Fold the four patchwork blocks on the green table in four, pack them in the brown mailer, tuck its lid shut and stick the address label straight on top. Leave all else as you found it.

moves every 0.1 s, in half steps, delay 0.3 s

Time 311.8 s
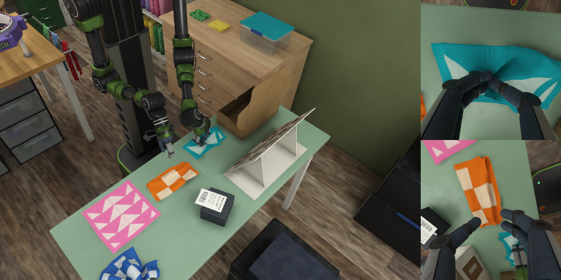C551 R464769453506599488451514586032t500475646i512524647m488524647e388734530 L500802496499600499573501569000t500505642i512495644m488493644e475726567

L499466502
L500474504495500504500
hold
L501492503
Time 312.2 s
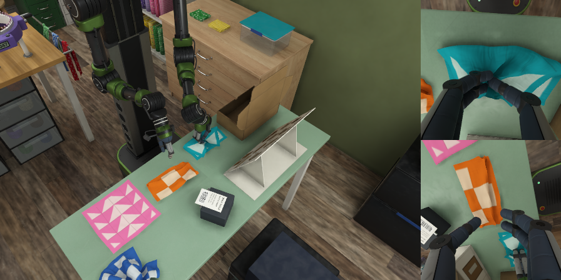C551 R464769453506599488451514586032t500475646i512524647m488524647e388734531 L500797496496600496572505569000t500505642i512495644m488493644e476727570

hold
hold
L499504502
L499512502501500498500
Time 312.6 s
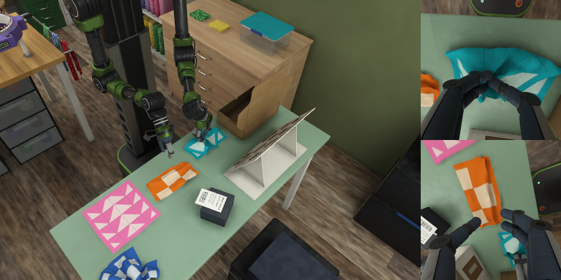C551 R464769453506599488451514586032t500475646i512524647m488524647e388734531 L500794496494600494572508569000t500505642i512495644m488494644e476728572

L496520503503500495500
L496528503506500494500
L496532503507500492500
L498534503507500492500
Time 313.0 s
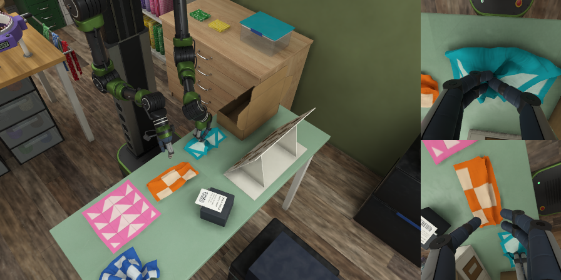C551 R464769453506599488451514586032t500475646i512524647m488524647e388734531 L500795496495600495572507569000t500505642i512495644m488494644e476728572

L496530503506500494500
L497522501505500496500
L499512502
hold
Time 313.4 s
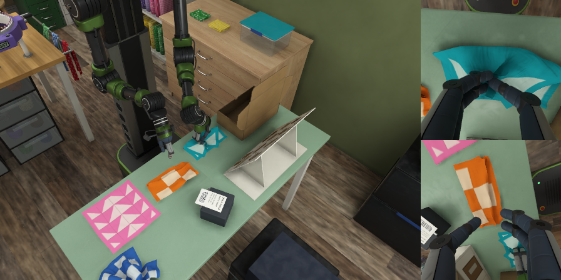C551 R464769453506599488451514586032t500475646i512524647m488524647e388734531 L500800496499600498572502569000t500505642i512495644m488494644e475727569

hold
hold
hold
hold
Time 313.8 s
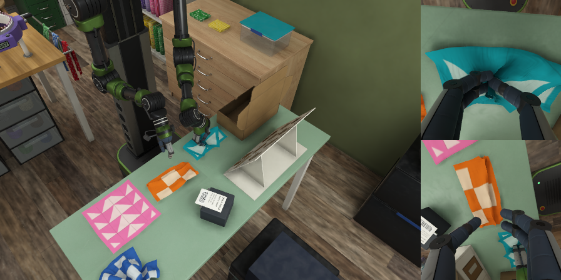C551 R464769453506599488451514586032t500475646i512524647m488524647e388734531 L500802496500600500572500569000t500505642i512495643m488494644e475726567

hold
L501502503
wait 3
Lt500488494i500509496m500511495
L501500503t500495498i500503499m500505498
Lt500504502i500496502m500498501
Lt500508504i500493503m500495502
L498498503t500511504i500490503m500492502
Lt500511503i500490502m500491502
Lt500510503i500492502m500495502
L501502503t500508502i500494501m500499500
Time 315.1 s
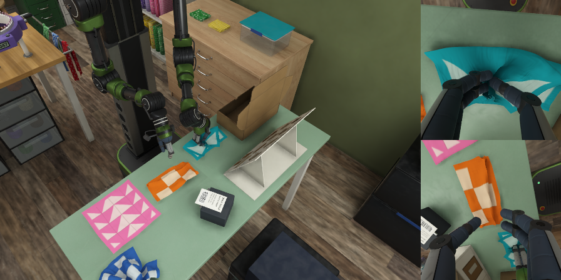C551 R464769453506599488451514586032t500475646i512524647m488524647e388734531 L500802496500600500572500569000t500507643i512493645m488492645e475726567

L501502503t500509502i500494501m500498500
L501502503t500509502
L501500503t500511501i500493500m500496500
hold
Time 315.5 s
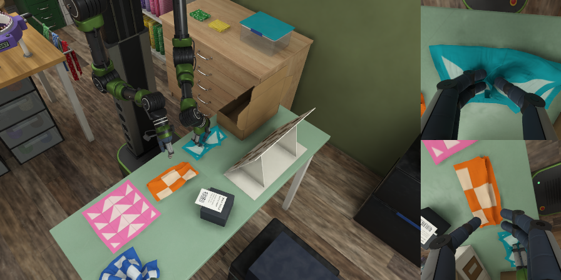C551 R464769453506599488451514586032t500475646i512524647m488524647e388734531 L500802496500600500572500569013t500515645i512484647m488486647e475726567

L500500504i500497500
Li500502500
Lt500504500i500502500m500497500
Lt500503500
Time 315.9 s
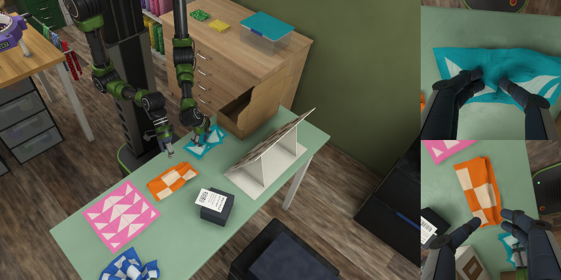C551 R464769453506599488451514586032t500475646i512524647m488524647e388734531 L500802496500600500572500569026t500523646i512478647m488483646e475726567

Lt500504500i500498500m500495500
Lt500503500
L499498502t500505499i500496499m500495500
Lt500503499
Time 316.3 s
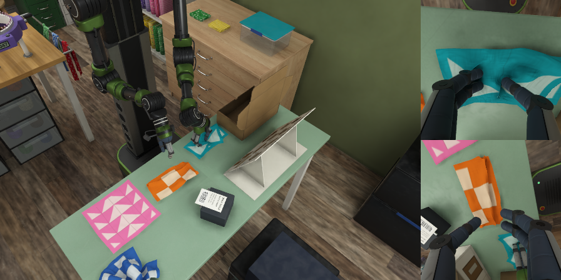C551 R464769453506599488451514586032t500475646i512524647m488524647e388734531 L500802496500600500572500569030t500527646i512479647m488480646e475726567

Lt500505500i500495500m500496500
L500500500t500499500m500497500
Lt500500501i500495500m500496500
Lt500499500
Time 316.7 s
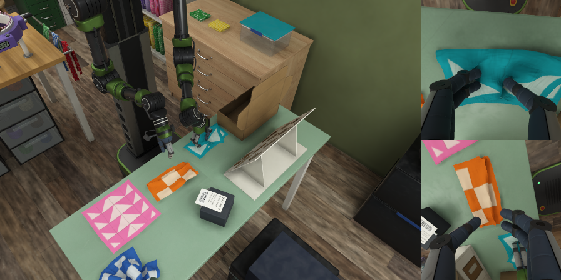C551 R464769453506599488451514586032t500475646i512524647m488524647e388734531 L500802496500600500572500569038t500531645i512476646m488475647e475726568

L501498503t500502500i500495500m500495500
hold
hold
L499500502
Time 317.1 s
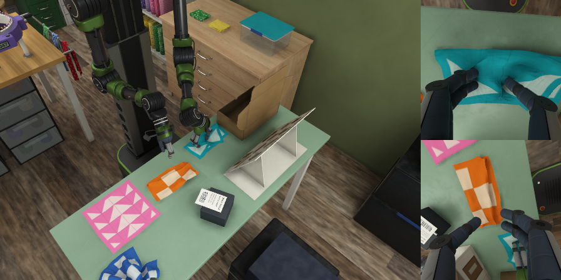C551 R464769453506599488451514586032t500475646i512524647m488524647e388734531 L500802496500600500572500569043t500531646i512471646m488471647e475726567

L499500502t500503500i500497500m500497500
hold
hold
hold
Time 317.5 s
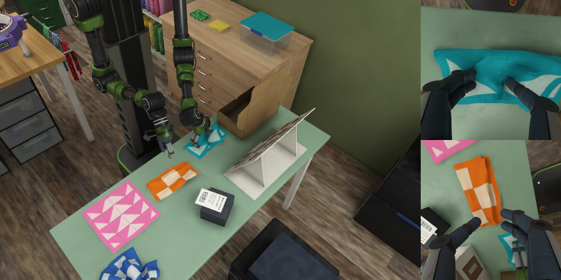C551 R464769453506599488451514586032t500475646i512524647m488524647e388734531 L500802496500600500572500569048t500533646i512468646m488468647e475726568

Lt500503500i500497500m500497500
hold
Lt500502500
hold
Lt500503500i500497500m500497500
hold
Lt500502500
